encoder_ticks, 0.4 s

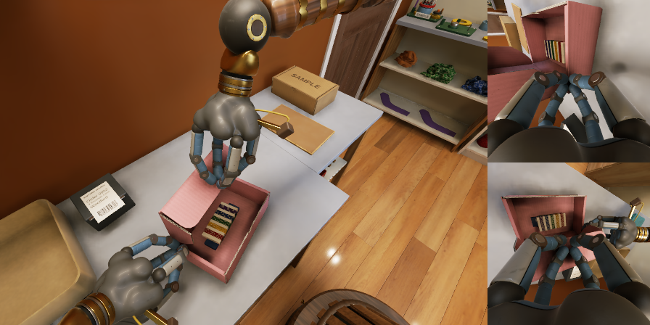R joints 31 85 -97 103 98 -63 9, 613 59 232, -11 41 -91, 51 80 30, 16, tips 0 -19 180, 16 0 179, 0 17 178, -14 0 177. L joints 80 58 -106 103 99 -52 -18, 616 216 88, 21 -75 -63, -80 24 -55, 10, tips 0 15 179, 15 0 178, 0 -15 179, -14 1 179. Torso joints 404. Base. Camera 379 229 623, 44 -46 -77, -73 -68 -1
2403,3013,941,3225,3160,1326,2146,16,0,-19,180,16,0,179,0,17,178,-14,0,177,2955,2709,841,3222,3175,1459,1844,10,0,15,179,15,0,178,0,-15,179,-14,1,179,404,0,0,2048

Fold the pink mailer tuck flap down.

2403,3017,950,3225,3165,1318,2148,14,0,-18,179,17,0,179,0,17,178,-23,0,181,2947,2710,837,3215,3167,1459,1849,10,0,15,179,11,11,176,-12,-14,178,-14,-2,179,403,0,0,2048
